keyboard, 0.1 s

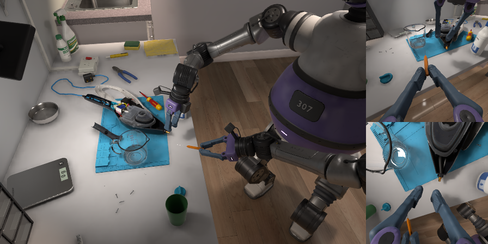R -52 702 721, -26 96 -11, 55 24 80, 20. L 65 724 622, -90 36 25, 21 -15 97, 6. Camera 800, -1 69 72, 100 1 0

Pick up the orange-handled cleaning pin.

R> a7 f1 w13 i1 e2 l3 L> f4 w10 k1 e3 x6
